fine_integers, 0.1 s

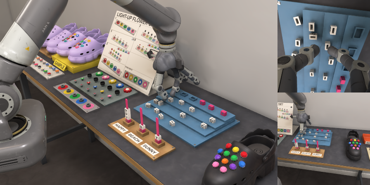R 620 201 56, 0 0 -100, 90 44 0, 16, tips 0 -21 176, 30 123 158, 0 18 178, -30 125 157. Base. Camera 277 -920 666, 18 87 -45, 97 -23 -7
61964,20113,5580,16642,26632,-16,1579,0,-2091,17610,3034,12336,15827,0,1818,17797,-3034,12492,15661,0,0,0

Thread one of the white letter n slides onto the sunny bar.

62652,20457,6329,16647,26642,-46,1574,0,-2035,17571,3034,12517,15699,0,1829,17810,-3034,12464,15713,-5,0,3
